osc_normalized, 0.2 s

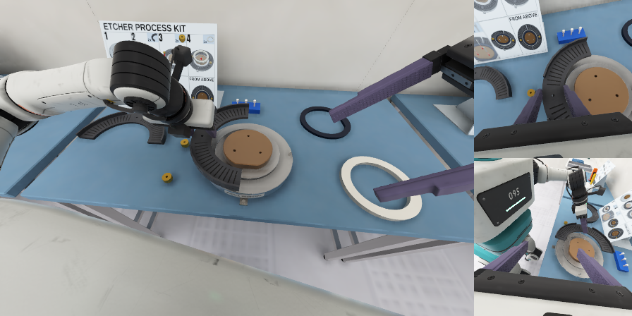R 328 -106 248, -20 73 -65, 96 29 2, 128. L 439 203 97, 53 7 -85, 14 -99 0, 56. Camera 143 19 412, 59 16 -79, 26 -97 0

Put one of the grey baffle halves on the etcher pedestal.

[0.000, 0.000, 0.000, 0.000, 0.000, 0.000, -1.00, -0.011, -0.020, -0.065, 0.007, 0.003, 0.029, 0.29]
